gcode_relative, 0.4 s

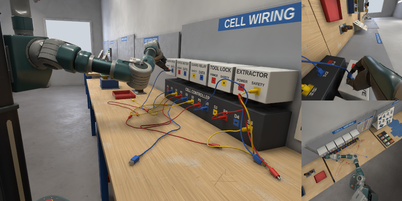R 688 -394 211, 57 -52 -64, 68 73 2, 3, tips 16 34 124, 16 60 126, 6 45 63, -11 43 56, -22 42 51. Base. Camera -483 -871 339, 86 43 -25, 45 -89 1

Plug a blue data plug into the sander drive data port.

G91 G1 X4.9 Y-6.3 Z0.0 A0.1 B0.3 C0.2 S0.0
